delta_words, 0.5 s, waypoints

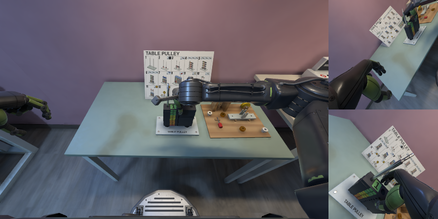R 67 419 388, 12 99 10, -15 -8 99, 52, tips 15 13 124, 23 80 125, 6 80 126, -10 40 64, -22 39 59. L -392 305 213, 0 100 0, -43 0 -90, 53, tips 15 -13 125, 24 -80 125, 6 -81 125, -10 -40 66, -21 -40 59. Base. Head 0 49. Camera 583, 0 75 66, 100 0 0

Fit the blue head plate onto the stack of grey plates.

R right 16 up 51 near 73 tipnear 1 cw 1 tipleft 3 open 3t500498500i500502500m500502500r500500502l500500500 L near 1 open 1t500500500i500500500m500499500r500500499l500500500 B500500500
